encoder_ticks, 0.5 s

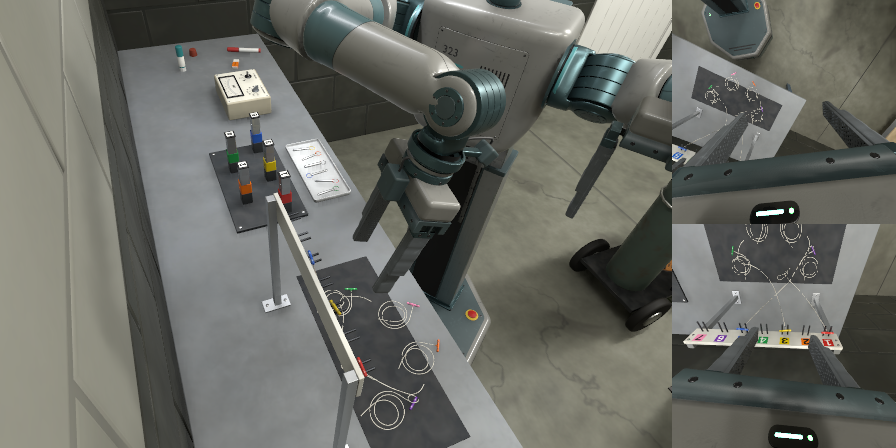R joints 112 0 -95 78 -83 98 -63, 641 61 403, 22 -20 -95, 67 74 0, 86. L joints 133 58 -101 111 121 -105 55, 471 341 494, 0 0 -100, 0 100 0, 128. Torso joints 785. Camera 1043 224 921, -60 -34 -72, -54 84 5
3322,2053,968,2930,1102,3166,1331,86,3559,2706,900,3312,3420,848,2676,128,785

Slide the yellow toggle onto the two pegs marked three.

3326,2051,971,2928,1107,3170,1331,86,3559,2706,900,3312,3420,848,2677,128,785
